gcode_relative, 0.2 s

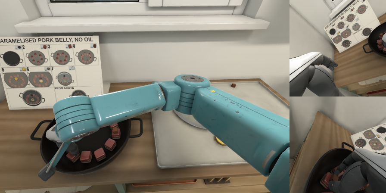R 488 83 49, 0 0 -100, 81 59 0, 8, tips 15 31 124, 16 62 125, 6 45 62. L 410 330 264, 0 0 -100, -100 0 0, 96, tips 15 12 123, 21 -106 124, 4 -106 125. Base. Head -26 42. Camera 218 -36 436, 67 -32 -66, -43 -90 0

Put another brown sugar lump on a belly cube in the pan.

T1 G91 G1 X1.0 Y-8.3 Z24.4 A-0.1 B-0.2 C-0.8 S11.0
T1 M100 (thumb) 0.0 -0.9 0.1
T1 M100 (index) 0.1 1.6 0.0
T1 M100 (middle) 0.0 -0.5 1.6
